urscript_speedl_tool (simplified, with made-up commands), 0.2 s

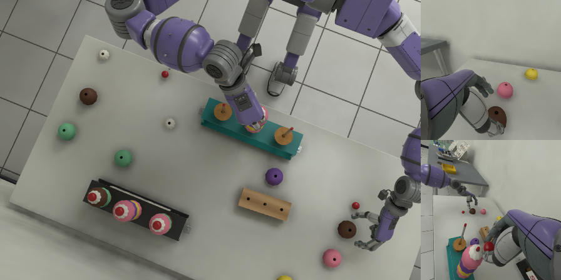R 109 1167 232, 16 98 6, 39 -1 -92, 18, tips 15 30 124, 23 62 125, 6 63 125, -10 42 56. L 450 1443 -85, -56 82 -8, -14 0 99, 65, tips 15 -7 125, 24 -87 125, 6 -88 125, -10 -40 66. Base. Camera 2256, 0 99 13, 100 0 0

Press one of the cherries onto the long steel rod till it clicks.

right: speedl(in_tool([0.053, 0.001, 0.020, 0.00, 0.00, 0.00]), a=5)
right: rq_move(248)
right: set_thumb([0.000, 0.000, 0.000])
right: set_index([0.000, 0.000, 0.000])
right: set_middle([0.000, 0.000, 0.000])
right: set_ring([0.000, 0.000, 0.000])
left: speedl(in_tool([0.000, 0.000, 0.000, 0.00, 0.00, 0.00]), a=5)
left: rq_move(80)
left: set_thumb([0.000, 0.000, 0.000])
left: set_index([0.000, 0.000, 0.000])
left: set_middle([0.000, 0.000, 0.000])
left: set_ring([0.000, 0.000, 0.000])
set_base([0.000, 0.000, 0.00])
